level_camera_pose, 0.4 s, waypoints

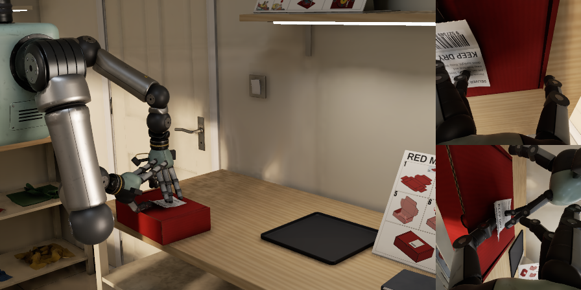R -219 565 1704, 56 43 71, 33 -90 29, 40, tips 0 -31 145, 23 98 134, 0 28 146, -23 101 130. L -202 591 1813, -3 100 5, -48 -6 88, 126, tips 0 76 145, 23 -103 129, 0 -76 146, -23 -102 130. Base. Camera 685, -1 24 97, 100 3 0
R445641676556543571533410529040t500500500i500500500m500500500r500500500 L449648703497600505452494588126t500500500i500500500m500500500r500500500 B500500500

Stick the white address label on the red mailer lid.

R444641675555544571533410529039t500502499i500505495r500502498 L449651703494599509452489587121m500506503r500498498
